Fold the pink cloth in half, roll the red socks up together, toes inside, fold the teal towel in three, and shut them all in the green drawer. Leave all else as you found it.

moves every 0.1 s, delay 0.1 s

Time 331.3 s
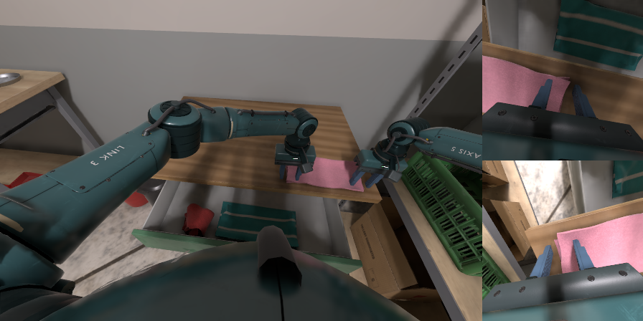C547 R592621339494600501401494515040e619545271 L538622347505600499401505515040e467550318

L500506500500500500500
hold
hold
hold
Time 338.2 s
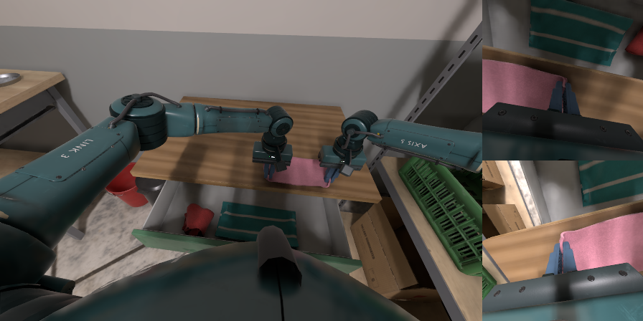C547 R563620342500600500401500515005e608546284 L516621348501600500401500515004e447549322

R459502505 L458501505
R457502505 L457501505
R459501504 L459501504
R463501504 L462502504
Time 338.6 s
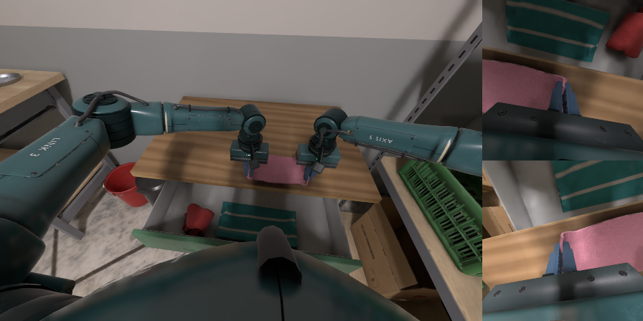C547 R546620344500600500401500515005e598547292 L499621350501600500401501515004e431549322

R470502504 L469502504
R478502502 L478501503
R487501501 L486501501
hold
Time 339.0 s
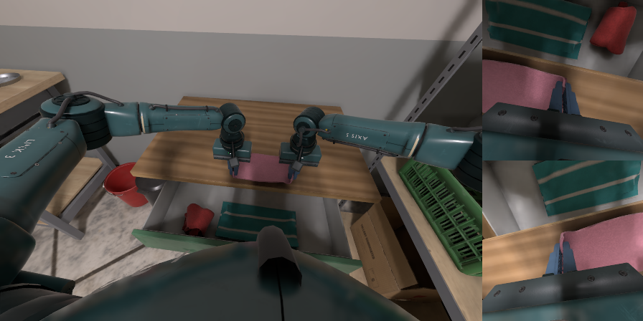C547 R537620345500600500401500515005e591548296 L490621351500600500401501515004e422548321

hold
hold
R500502500500500500536 L499502501500500500536
hold
hold
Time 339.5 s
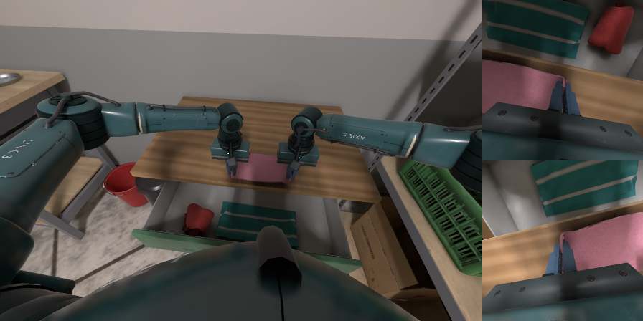C547 R536620345500600500401500515011e591548296 L489621351501600500401501515012e422549320

hold
hold
L500500500
hold
